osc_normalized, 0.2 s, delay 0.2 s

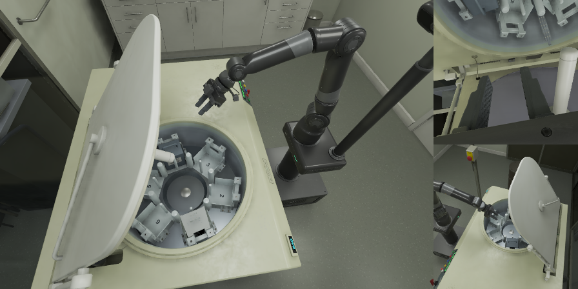R 668 25 1167, 67 13 -73, -20 98 -1, 36. Camera 687 632 1832, -8 -53 -84, -99 14 1

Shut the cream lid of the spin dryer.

[0.031, 0.059, 0.301, 0.027, -0.121, -0.010, 0.34]
